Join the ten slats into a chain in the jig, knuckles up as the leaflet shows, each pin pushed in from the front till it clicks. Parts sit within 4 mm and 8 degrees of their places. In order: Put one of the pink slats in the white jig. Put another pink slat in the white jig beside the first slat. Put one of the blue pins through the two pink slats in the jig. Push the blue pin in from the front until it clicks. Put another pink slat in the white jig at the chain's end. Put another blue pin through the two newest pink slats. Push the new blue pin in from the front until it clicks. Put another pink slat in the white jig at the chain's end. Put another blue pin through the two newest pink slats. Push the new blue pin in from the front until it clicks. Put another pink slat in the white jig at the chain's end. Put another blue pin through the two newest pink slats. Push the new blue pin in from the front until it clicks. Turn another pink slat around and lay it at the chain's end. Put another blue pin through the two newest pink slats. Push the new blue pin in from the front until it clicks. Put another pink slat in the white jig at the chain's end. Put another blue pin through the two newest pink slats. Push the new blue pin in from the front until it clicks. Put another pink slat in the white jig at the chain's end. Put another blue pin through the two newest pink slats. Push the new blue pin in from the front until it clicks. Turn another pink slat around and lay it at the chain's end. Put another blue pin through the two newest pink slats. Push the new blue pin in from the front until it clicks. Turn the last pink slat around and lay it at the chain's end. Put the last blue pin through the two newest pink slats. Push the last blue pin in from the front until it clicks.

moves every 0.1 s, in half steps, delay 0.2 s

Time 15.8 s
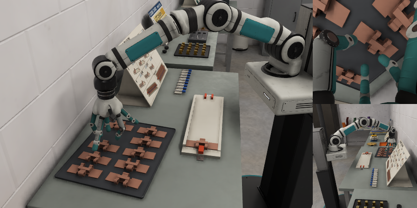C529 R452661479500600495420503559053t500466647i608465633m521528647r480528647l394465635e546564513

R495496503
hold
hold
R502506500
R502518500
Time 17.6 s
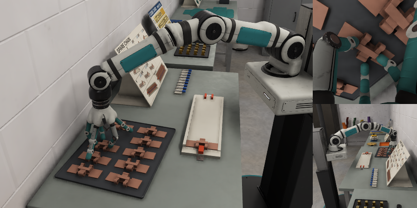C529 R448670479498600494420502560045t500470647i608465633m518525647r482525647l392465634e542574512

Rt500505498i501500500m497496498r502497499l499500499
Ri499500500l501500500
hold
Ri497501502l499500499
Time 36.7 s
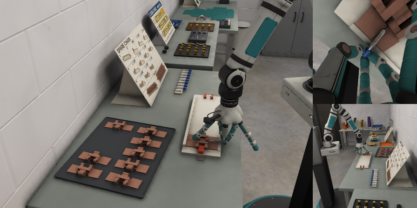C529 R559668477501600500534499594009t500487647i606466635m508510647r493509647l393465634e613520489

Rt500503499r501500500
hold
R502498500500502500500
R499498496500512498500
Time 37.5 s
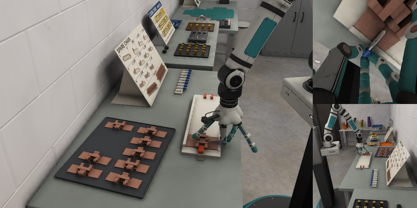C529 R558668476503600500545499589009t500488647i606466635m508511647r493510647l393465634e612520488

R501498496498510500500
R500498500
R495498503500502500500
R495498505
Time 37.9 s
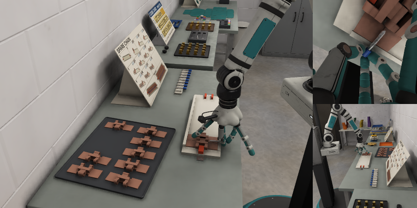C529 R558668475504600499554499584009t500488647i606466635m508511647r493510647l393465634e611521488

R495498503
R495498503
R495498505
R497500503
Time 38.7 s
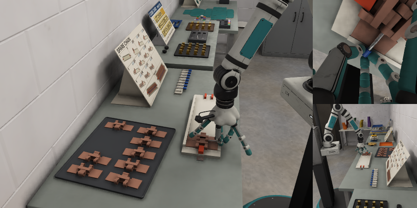C529 R555668475503600499555499584009t500488647i606466635m508511647r493510647l393465634e610521488

R493498502501500504500t500503498i502499498m498495497r501498499l502500501
R486498505502500509500l502501502
R482498506502500509500l502501502
R482498506500500506500i502499498r502500499l502501502
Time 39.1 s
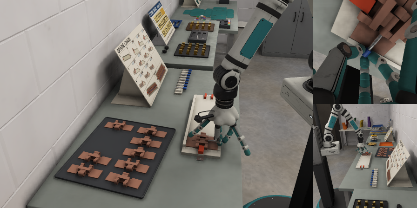C529 R554668475502600500555499584009t500488647i606466635m508510647r493509647l394465635e610521488

R484498506
R484498506i502499498m499496498r502500499l501500500
Rt500501500i501500499m500498500r501499500l499500499
R495498503t500499500m501500500r500499500
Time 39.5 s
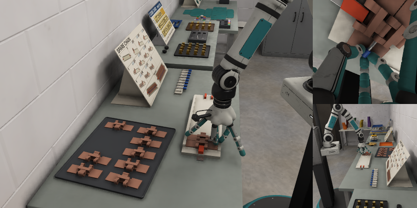C529 R550668476498600500555501584009t500488647i604466637m507511647r492510647l396466637e609522488

Rr501500500
Rt500499500m502500500r501500499
Rt500499500m502501500
Rt500497500m503503500r500502499
Rt500495500i506498495m504504500r500504499l497499498
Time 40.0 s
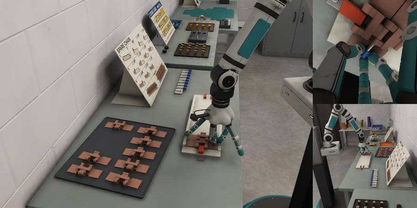C529 R550668476498600500555501584012t500486647i602467639m508512647r489511648l395466636e608522488

Ri508497494r500504498l495498496
Ri507498495m501501500r501504499l495498496
R506498501500498500500r500501500l497499497
R516498500500484498500t500500499i505498496l497499497
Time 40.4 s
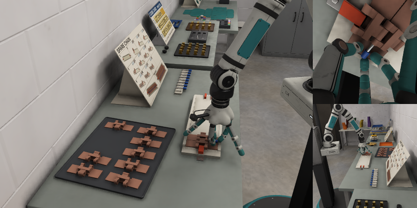C529 R549668476498600500555501584021t500482647i607465634m511515647r489515646l391465632e608522488

R529498499499468496500
R529498507499460496500r500499500
R522498518500460498500i503499497
R513498522500470500500
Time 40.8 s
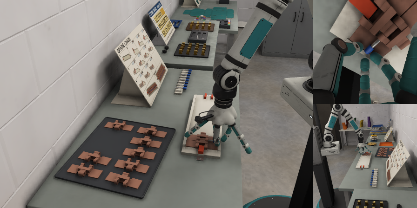C529 R553668476500600500541500591021t500482646i610464631m511515647r489515647l388464630e610521488

R504498517500482500500
R490498514500492500500
R481500512
R475500508
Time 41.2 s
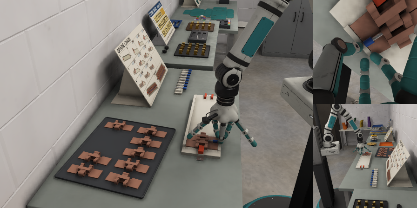C529 R555668480500600500523500597021t500482646i613463629m511515647r489515647l388464630e611520489

R471498507t500501500
R471496507
R478498507
R486498505
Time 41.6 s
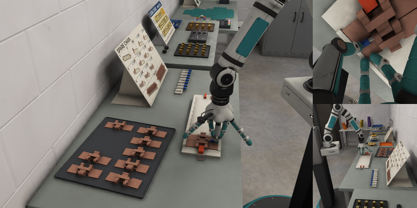C529 R550668481501600500522499598020t500482646i613463629m510515647r489515646l388464630e608522490

R493498502t500501500
R502496500
R511496499
R513492499
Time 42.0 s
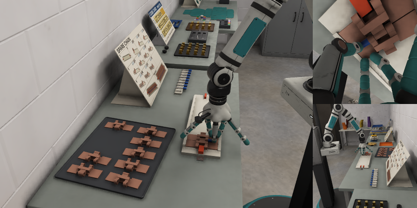C529 R550668481501600500522499598020t500482647i613463629m511515647r489515646l388464630e607522490

R511488499
R506490500
Rt500499500
hold
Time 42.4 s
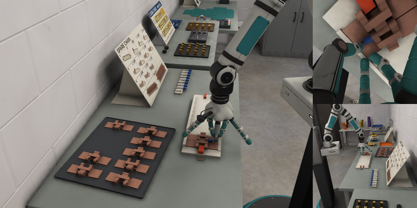C529 R551666481500600500522500597020t500483647i613463629m511515647r489515646l388464630e610521490

R501498502
R501496502
R501484502
R501472502498498500500t500498500m501502500r499501500
R492470506498494500500t500495500m503504500r497504500
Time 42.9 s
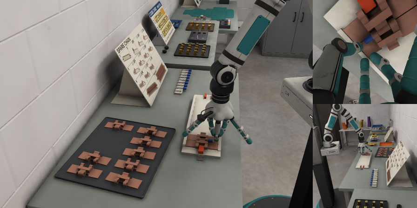C529 R551666481500600501522499597020t500482647i613463629m511515647r489515646l388464630e610521490

R479476511500488500500t500492500m505507500r495507500
R454488517500476502500t500490500m506509500r494509500
R434496524498464501500t500489500m507510500r493510500
R411500533498452501500t500491500m506508500
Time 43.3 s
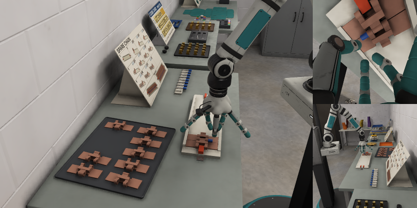C529 R548660482500600500516500599032t500475647i613463629m514519647r486519646l388464630e613519491

R395500539498442501500t500495500
R386500541497436503500
R384500543497436503500r499501500
R386500541497436503500
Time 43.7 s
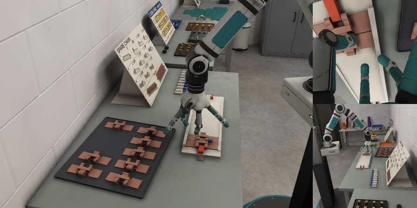C529 R528660489500600498478502598053t500465647i613463629m520528647r480527646l388464630e602525493

R391500540497438505500
R404500535497446505500
R425500528499458506500
R448498520499470504500
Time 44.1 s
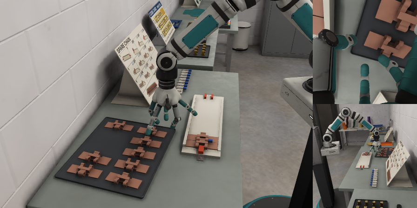C529 R503661497500600495437504577054t500465647i613463629m521529647r479528646l388464630e587536497

R468498512500480502500
R486498507
hold
hold
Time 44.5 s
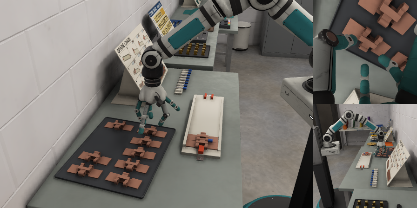C529 R493661501499600494422503563054t500465647i613463629m521529647r479528646l388464630e580544500

hold
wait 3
R502498499
hold
hold
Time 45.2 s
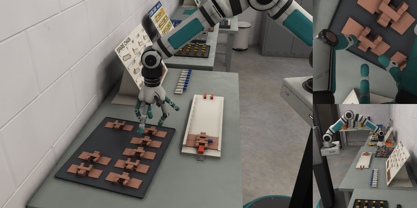C529 R493661501499600494422503563054t500465647i613463629m521529647r479528646l388464630e580544500

hold
R500508500
R500518498
R502530499
R502534499
